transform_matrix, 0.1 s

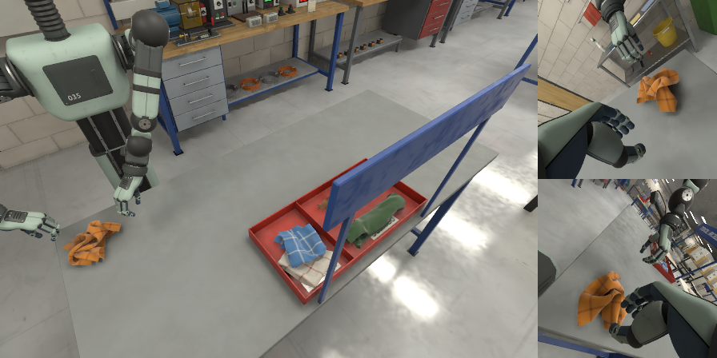R 397 -261 108, 0 -1 -100, 33 94 -1, 28, tips 13 20 104, 17 60 105, 4 61 105, -10 61 102. L 442 -29 112, 0 0 -100, -49 87 0, 27, tips 13 -21 104, 17 -60 105, 3 -61 105, -11 -62 102. Base. Camera 1115 25 770, -58 39 -72, 57 82 -1
right matrix: -0.943 0.332 -0.005 0.397 0.332 0.943 -0.005 -0.261 0.003 -0.007 -1.000 0.108; gripper: 0.028; thumb: 0.013 0.020 0.104; index: 0.017 0.060 0.105; middle: 0.004 0.061 0.105; ring: -0.010 0.061 0.102
left matrix: -0.873 -0.488 0.001 0.442 -0.488 0.873 -0.003 -0.029 0.001 -0.003 -1.000 0.112; gripper: 0.027; thumb: 0.013 -0.021 0.104; index: 0.017 -0.060 0.105; middle: 0.003 -0.061 0.105; ring: -0.011 -0.062 0.102
base: 0.000 0.000 0.000

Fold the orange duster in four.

right matrix: -0.979 0.206 -0.006 0.393 0.206 0.979 -0.005 -0.253 0.005 -0.006 -1.000 0.095; gripper: 0.014; thumb: 0.013 0.026 0.103; index: 0.017 0.055 0.105; middle: 0.004 0.059 0.104; ring: -0.010 0.062 0.102
left matrix: -0.846 -0.532 0.003 0.436 -0.532 0.846 -0.005 -0.046 0.000 -0.006 -1.000 0.102; gripper: 0.032; thumb: 0.013 -0.017 0.105; index: 0.017 -0.062 0.106
